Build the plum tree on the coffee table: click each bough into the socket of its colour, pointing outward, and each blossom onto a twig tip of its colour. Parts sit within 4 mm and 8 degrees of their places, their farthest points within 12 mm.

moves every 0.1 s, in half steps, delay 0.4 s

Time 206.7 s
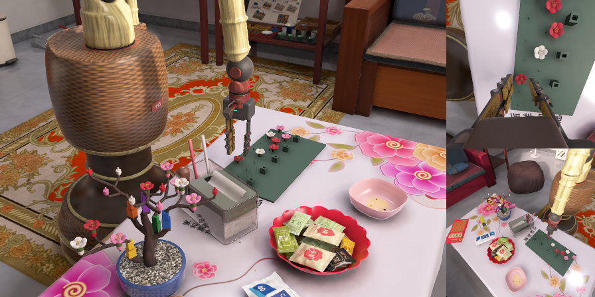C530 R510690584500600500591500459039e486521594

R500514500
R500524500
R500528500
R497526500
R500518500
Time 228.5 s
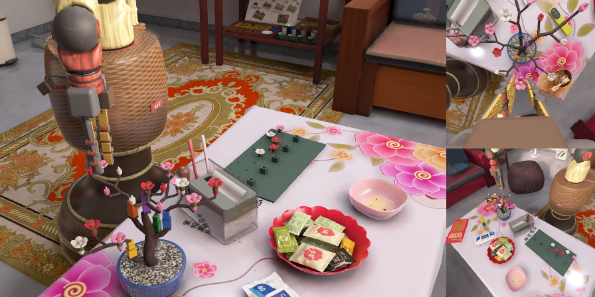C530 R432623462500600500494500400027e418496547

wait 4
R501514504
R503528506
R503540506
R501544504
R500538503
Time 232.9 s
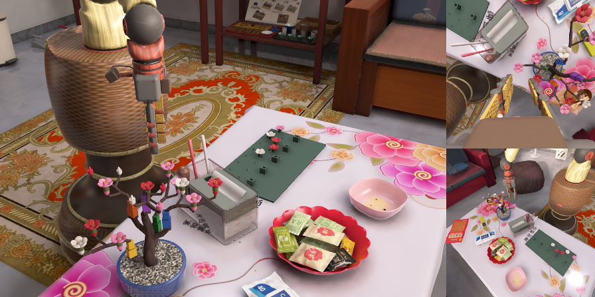C530 R458631498500600499502499400039e430487563

R561526587500494500500
R561526587501494499500
R559528585501494499500
R559530585501494499500
R559532585501494499500
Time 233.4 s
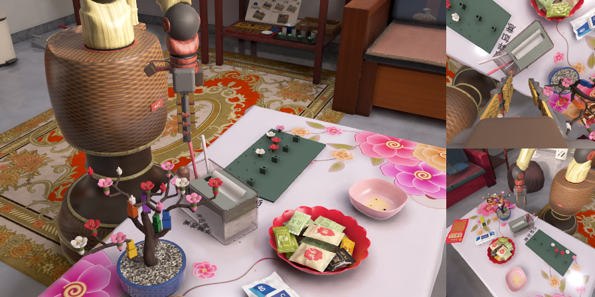C530 R475637521499600499507499400039e439486573

R561532584501494499500
R559534583501494499500
R559536583501494499500
R558540581501494499500
R559542580501494499500
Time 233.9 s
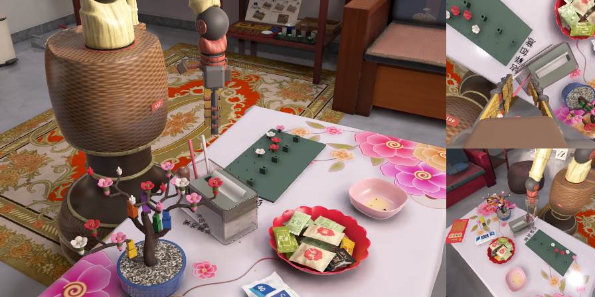C530 R492645544499600499512499401039e451488581

R556546580501494499500
R555548578501494499500
R555552576503494497500
R553558574503494497500
R550566569501494499500
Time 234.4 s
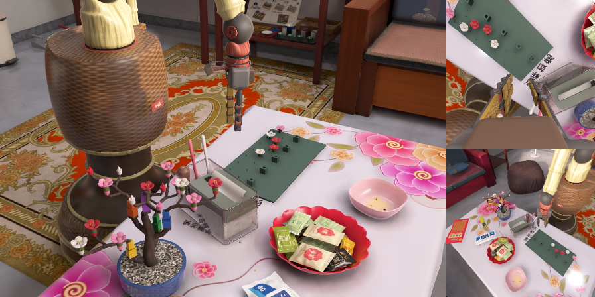C530 R508655567499600499518499402039e465494590

R545574563501494499500
R536580552501494499500
R526584536500494497500
R516574521
R506554508
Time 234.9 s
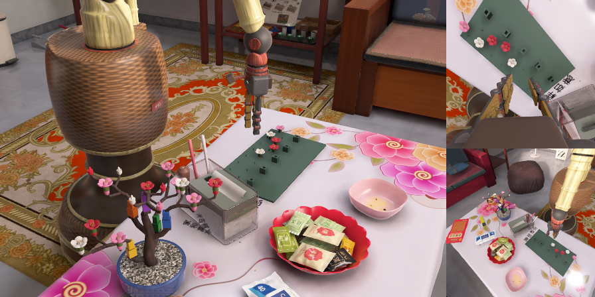C530 R523671587499600499523500403039e481506600

R503530500
R499514499501498499500
R501506499
hold
R499502499
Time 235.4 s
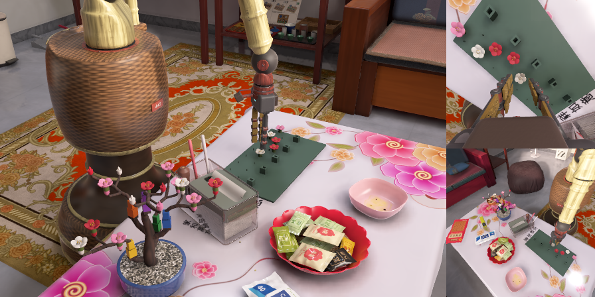C530 R529689595499600499526499404039e492523604

hold
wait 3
R497500497
hold
hold
hold
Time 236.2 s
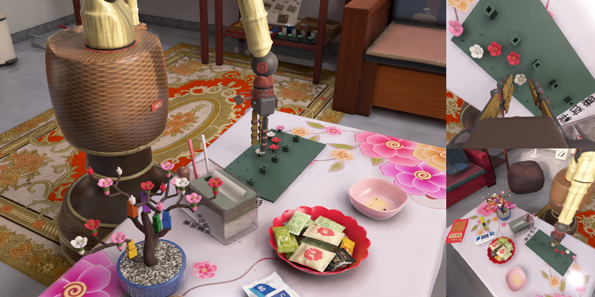C530 R529690594500600500527500404039e493525604

R499514501
R499528501
R497534500500502500500
R497530500
R497518500
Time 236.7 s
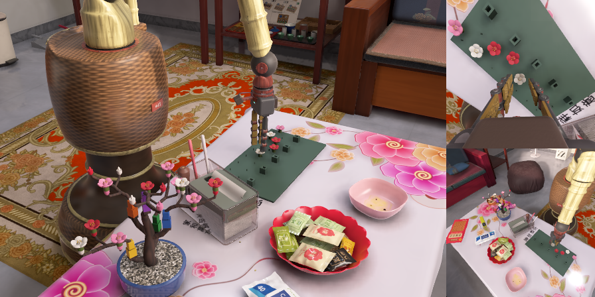C530 R529690594500600500527500404039e492524603

hold
hold
R499500499500500500485
hold
R500500500
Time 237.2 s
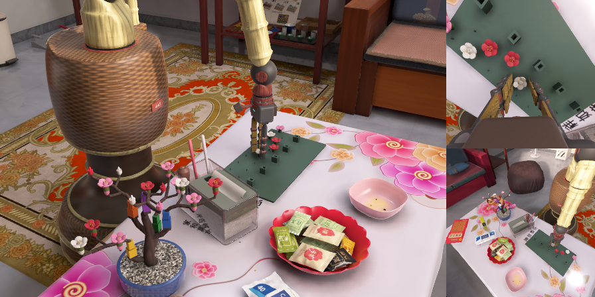C530 R528697594500600500527500404039e495531603

hold
hold
hold
hold
hold
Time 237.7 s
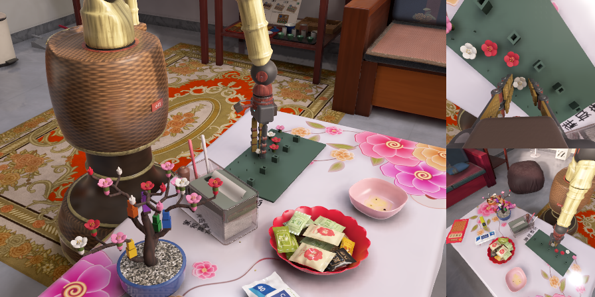C530 R529696594500600500527500404034e495530603

hold
R499500499500500500496
hold
hold
hold
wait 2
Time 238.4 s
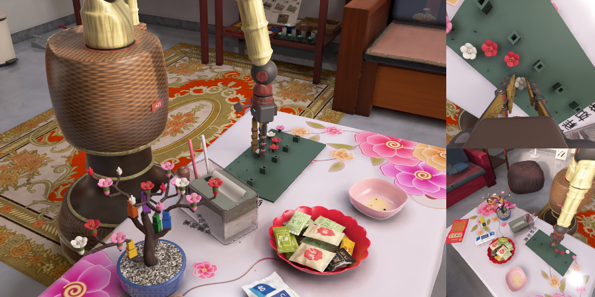C530 R529696594500600500527500404027e495530603

hold
R499488501
R497472500
R494444494
R488424486
R478412471
R465414458
R457420447
R451428438500500500500
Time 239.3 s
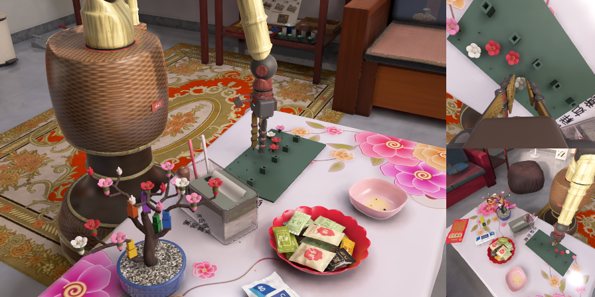C530 R528690594500600500527500404027e492524603

R448434433
R444440431
R442446427
R440450424
R438452423
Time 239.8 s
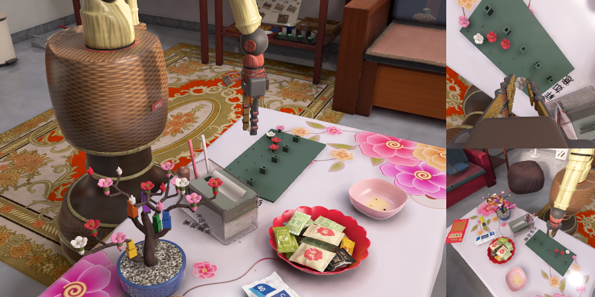C530 R519667582501600500527500404027e478505597

R438454423
R438458423
R437460422
R435462420
R435464420
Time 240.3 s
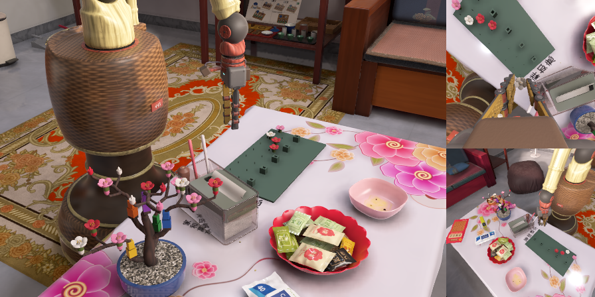C530 R503652563501600500527500404027e461492589

R437464419
R437464419
R435468420500500500500
R435468420
R435468417
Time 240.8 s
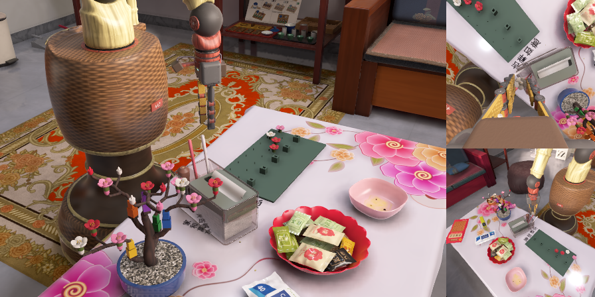C530 R486641542501600500527500404027e447485582

R434470419
R435472420
R435472420
R435474417
R435474417
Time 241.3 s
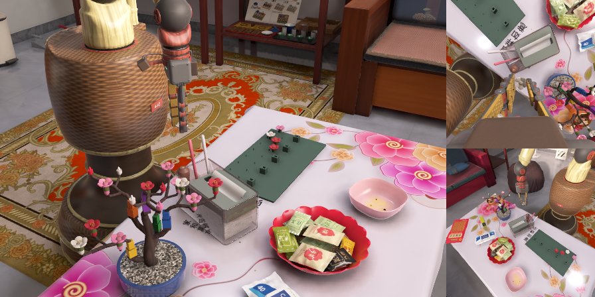C530 R468631520501600500527500404027e434482576

R434476419
R435478420
R444486431
R454492444
R470502465
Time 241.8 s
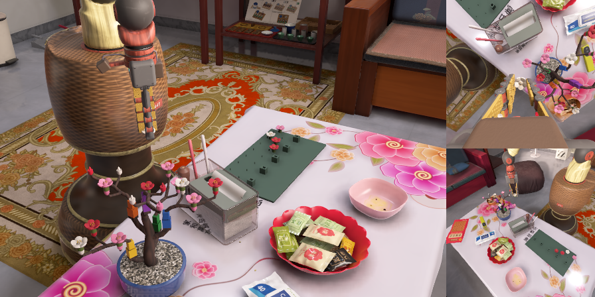C530 R450623498501600501527500404027e425483568

R484510485
R493512496
hold
R500502503
hold
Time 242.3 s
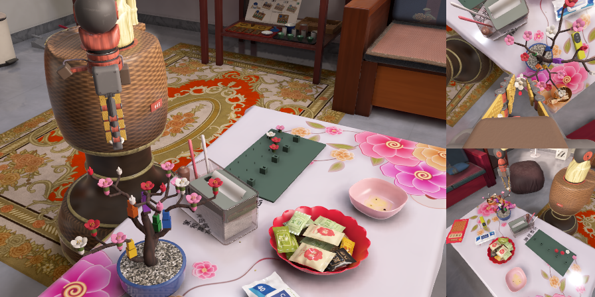C530 R437620481500600501526500404027e419486559

hold
hold
hold
hold
R501500504
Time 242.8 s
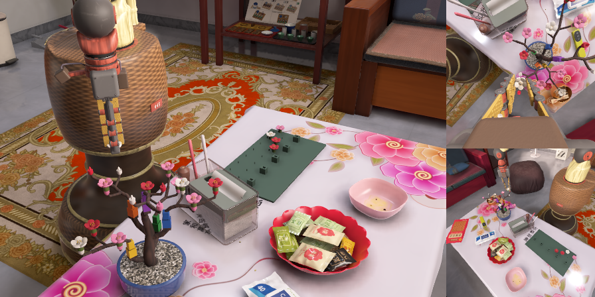C530 R436622480500600500526500404027e419487558

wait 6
R497512503
R499526504
R500540503
R500544503
R499538504
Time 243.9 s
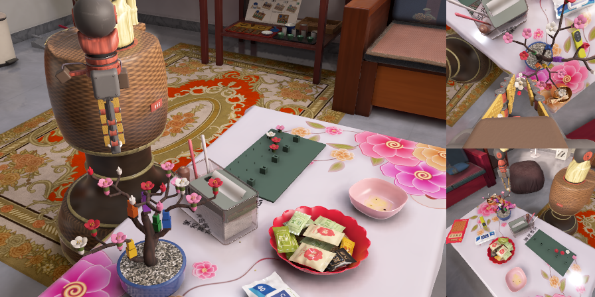C530 R436622480500600500526500404027e419487559

R499526501
R499522504
R497524506
R499520504
R497520506
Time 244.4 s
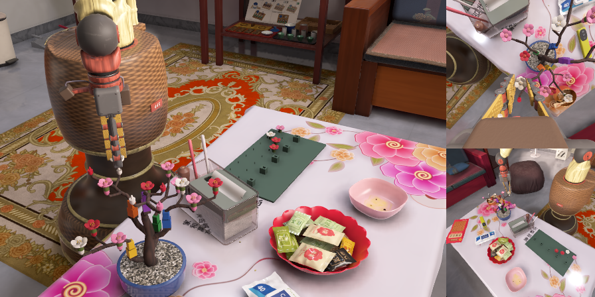C530 R436632480500600500526500404027e420491554

R499522507500500500504
hold
R499516504501500501504
R499510504
R499502504
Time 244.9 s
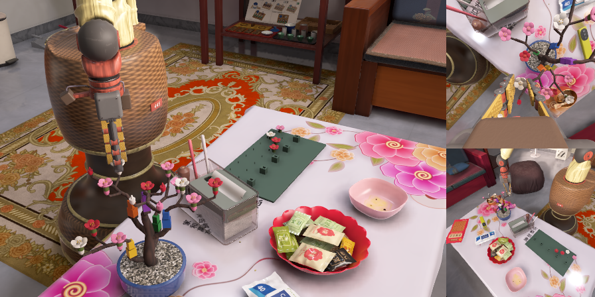C530 R436634480500600499527499404028e421493553

R499498501
R499496501
hold
hold
hold
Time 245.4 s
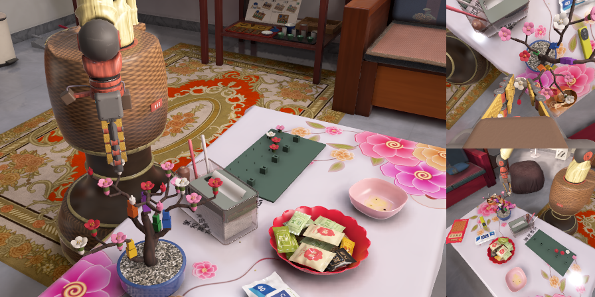C530 R436634480500600500526500404029e421493553

hold
R500496503501500499510
R499496504501500499509
hold
hold
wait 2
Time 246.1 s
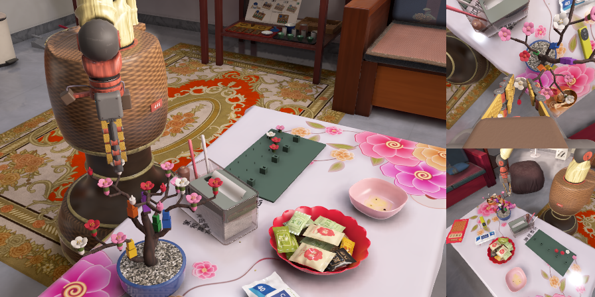C530 R436634480500600500527500404030e421493553

R500496500
R500484500
R509478506500498500500
R524484515500496500500
R547494529500494500500
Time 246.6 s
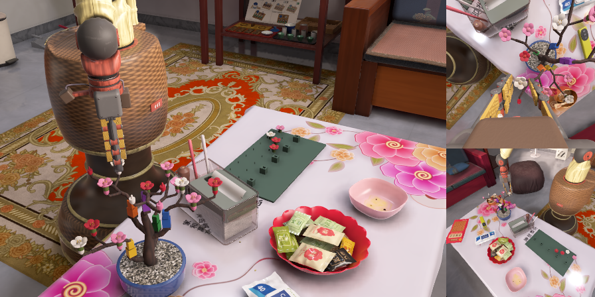C530 R436633480500600500527500404039e420492553

R568502541500490500500
R581510551500488500500
R586516558500486500500
R586516561499486499500
R583518564499486499500
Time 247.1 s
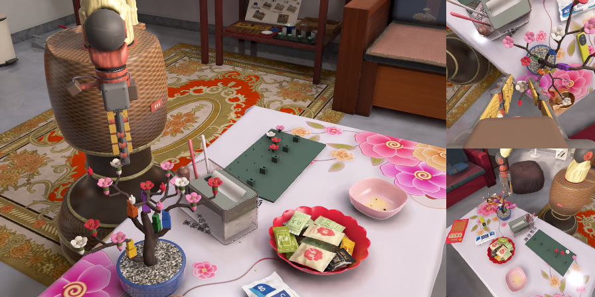C530 R441629483500600500529500404039e423490557

R583520567501486499500
R580522570501488499500
R579522571501488499500
R576522574501486499500
R575522572500486497500
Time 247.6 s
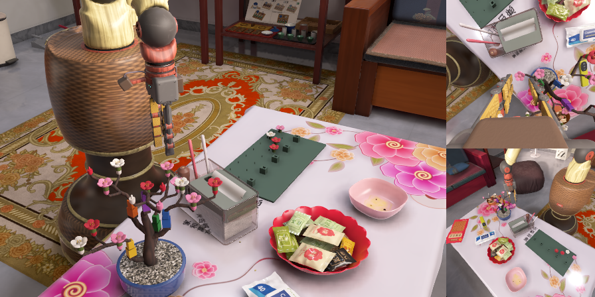C530 R465633498499600499541500409039e435489563

R573524574500488497500
R570526577501486499500
R568528580501486499500
R566528581501486499500
R565528583501488499500
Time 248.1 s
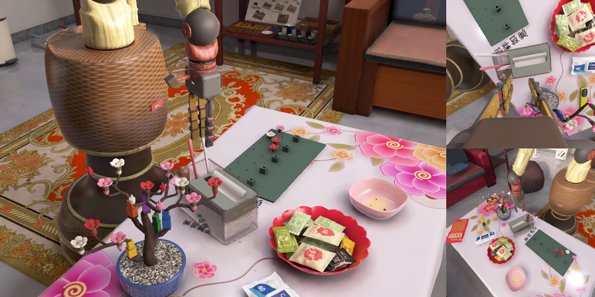C530 R487639517499600500552500415039e447490570

R563530584500488497500
R561532584500486497500
R558534584501486499500
R555534584501486499500
R554536586501486499500
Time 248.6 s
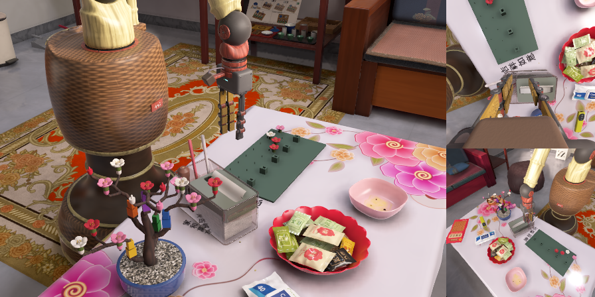C530 R506646538499600500563500422039e460494579

R551538586501486499500
R548542586501488499500
R545544586501488499500
R542546586501486499500
R538552584501486499500
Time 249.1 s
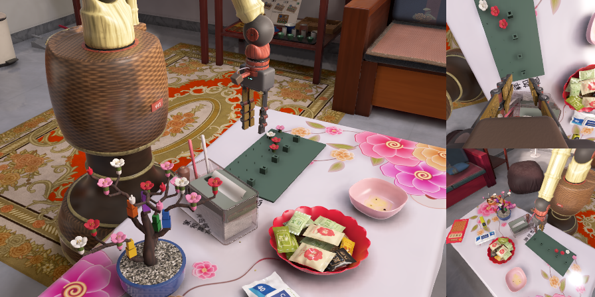C530 R522655562500600499572500431039e472499589

R535558582501486499500
R529566579501486499500
R524572568503488497500
R515578551503488497500
R509570531500490497500
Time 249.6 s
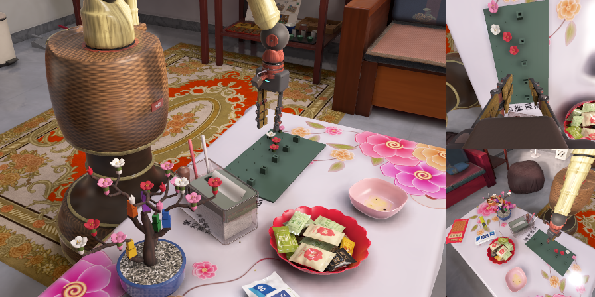C530 R535667585499600499580500440039e485509601

R503550511
R500528503501498499500
R497514500
R499506499
hold
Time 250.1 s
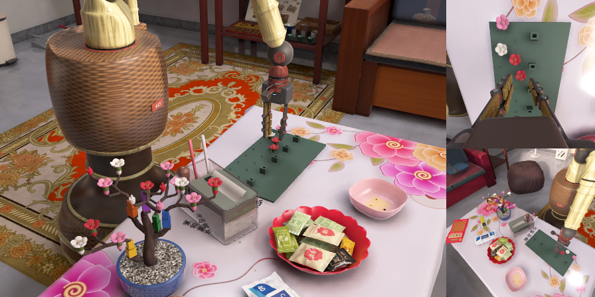C530 R541686602499600499587500450039e495524610

hold
hold
hold
hold
R497500497
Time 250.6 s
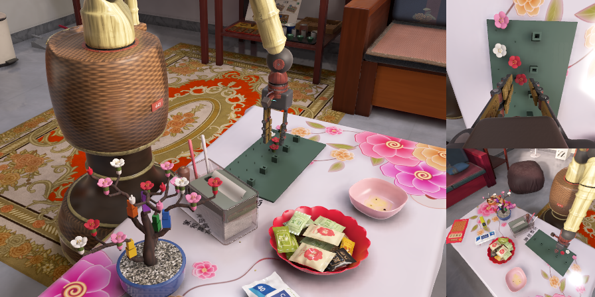C530 R541690602500600500587500451039e497528610

hold
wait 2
R500514500
R501528499
R499534499
R499528499
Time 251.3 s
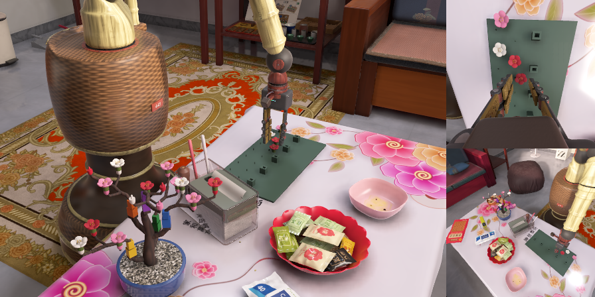C530 R541690602500600500587500451039e497528609

R497516500
hold
hold
R500502500500498500485
R500502500
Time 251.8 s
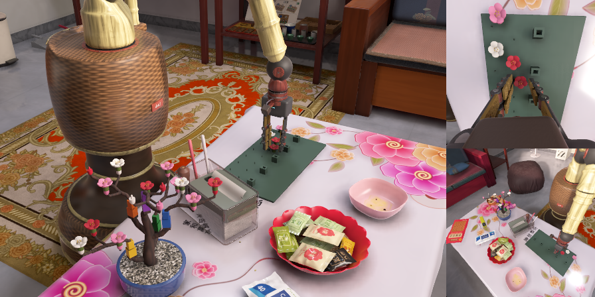C530 R541696601499600500587501451039e499533609

hold
hold
hold
hold
hold
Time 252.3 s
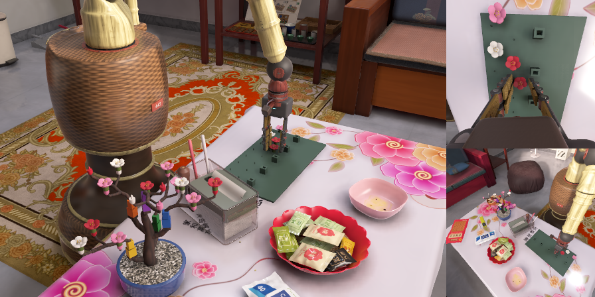C530 R541696601500600500587500451038e499534609

hold
hold
R497500500501500499495
hold
R499500499
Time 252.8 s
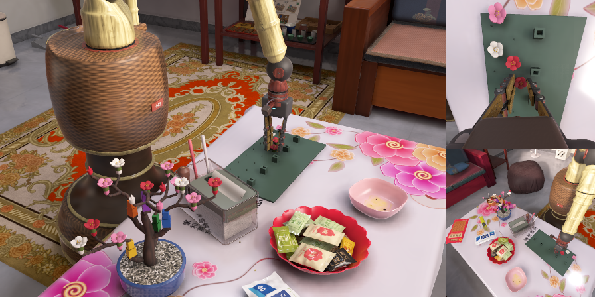C530 R541696601500600500587500451027e499534609

Re513496501
hold
hold
hold
R497488500
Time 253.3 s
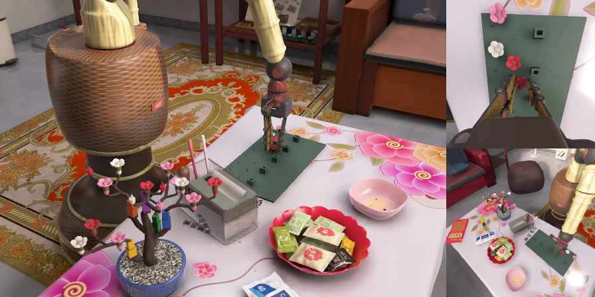C530 R541696601500600501587500452027e499533609

R499470499
R493444493
R484424485
R471416469
R458418457
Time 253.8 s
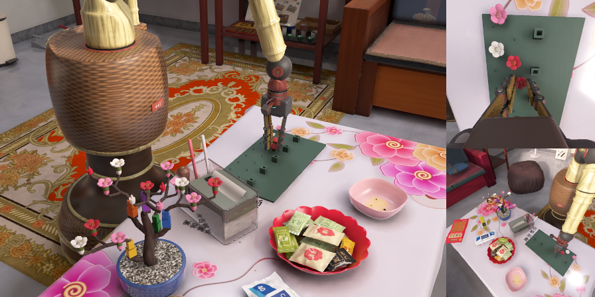C530 R541695601500600500587500452026e499532609

R448426447
R441432440
R437440436
R435446432
R434450430
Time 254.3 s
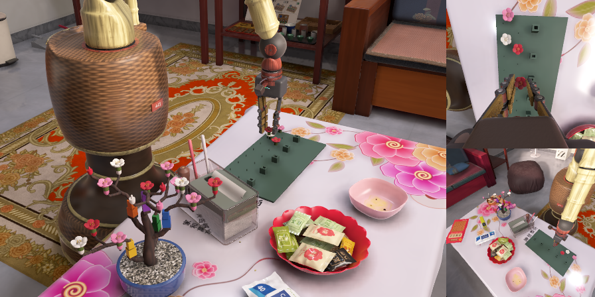C530 R534674594501600501587499452026e490514606

R431454430
R430456429
R430458429
R428460427
R430464426
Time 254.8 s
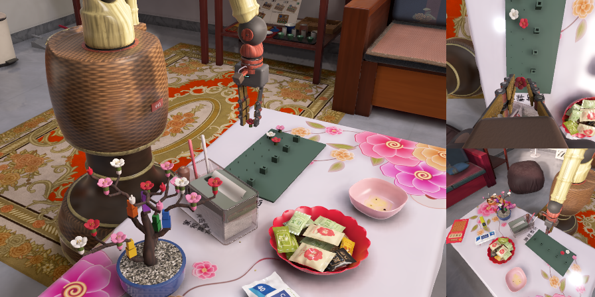C530 R517658576501600501587500452026e474499596

R430466426
R428466425
R428466425
R428468425
R427468426
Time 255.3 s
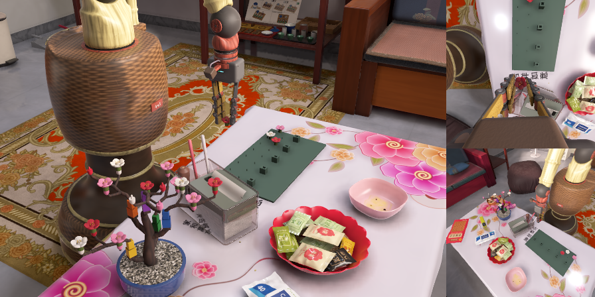C530 R498647557501600501587500452026e458489588

R427470426
R427470426499500501500
R427472423
R427472423
R427472423
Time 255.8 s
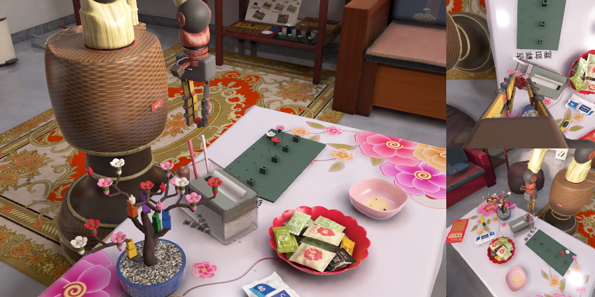C530 R478637537500600501587500451026e443483581

R428472425
R427474426499500501500
R427476423
R427476423
R425478425
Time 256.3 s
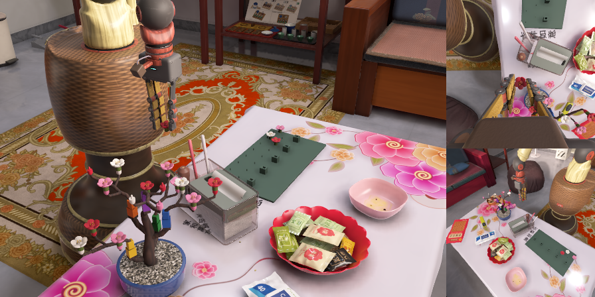C530 R458629517500600501587500451026e431480576

R425476425
R425480425
R428480425497500500500
R437488436
R447494448
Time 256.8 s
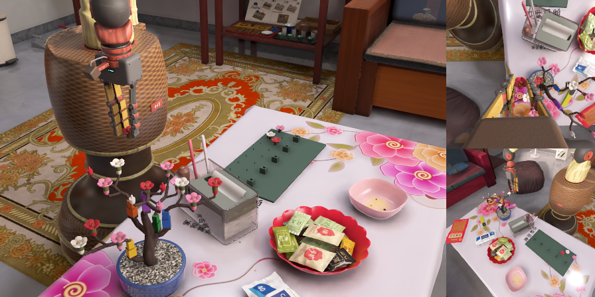C530 R438622496500600501587500451026e421481568

R466504467499500501500
R483512483
R494512494
hold
hold
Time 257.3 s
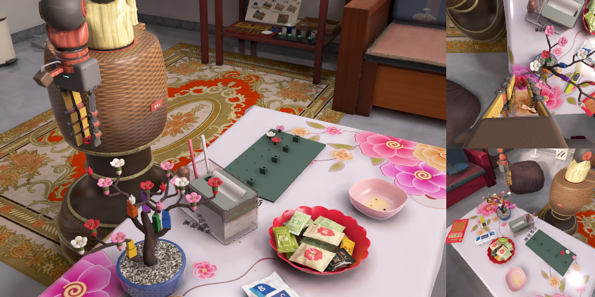C530 R421618479501600500587500451026e413484560

hold
hold
R500502503
hold
R500502506
hold
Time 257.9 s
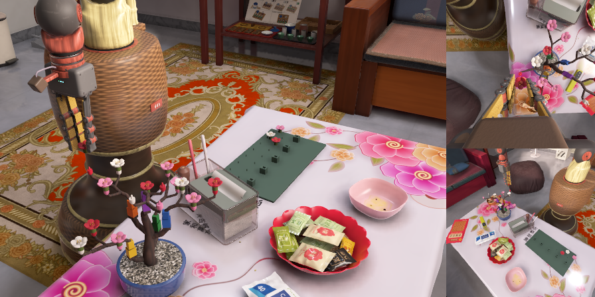C530 R420620477500600500587500451026e412486558

R501500504
hold
hold
hold
hold
hold
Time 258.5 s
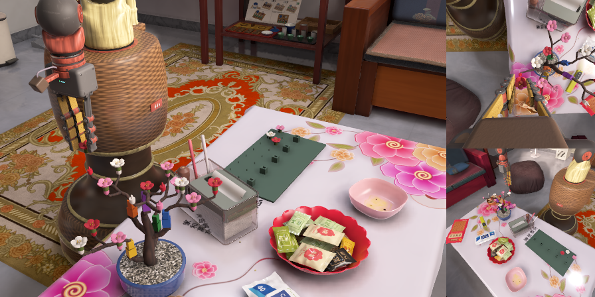C530 R420620478500600500587500451026e412486558

hold
hold
R497500503
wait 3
R499512501
R497524503
R496538501
R496542501
R497536503
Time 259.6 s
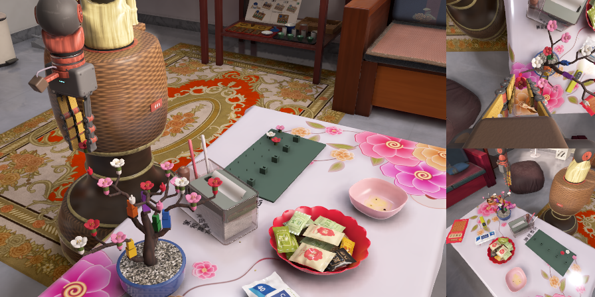C530 R420620478500600500587500451026e412486558

R500524503
R500522503
R499524504
R499520504
R499516507
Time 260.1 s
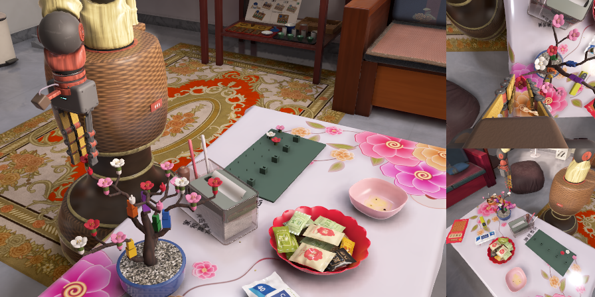C530 R419629478500600500587500451026e412490554

R500518506
hold
R501510504
R500504503
R500498503
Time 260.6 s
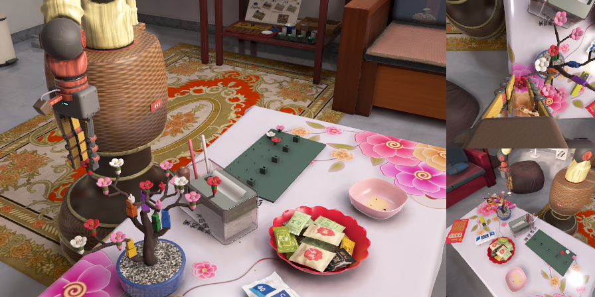C530 R419632478500600499587500451028e412492552

R500492503
R499492501
R499492501
hold
hold
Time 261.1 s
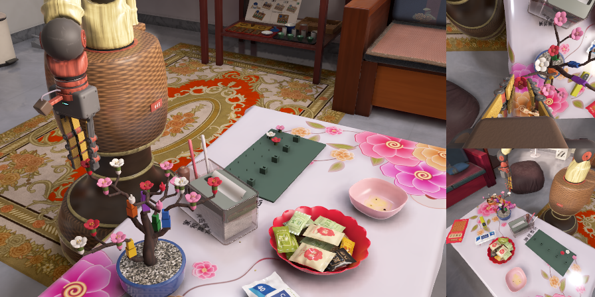C530 R420632478500600500587500451029e412492552

hold
R500496500500500497510
R500496500500500497509
hold
R500498503
hold
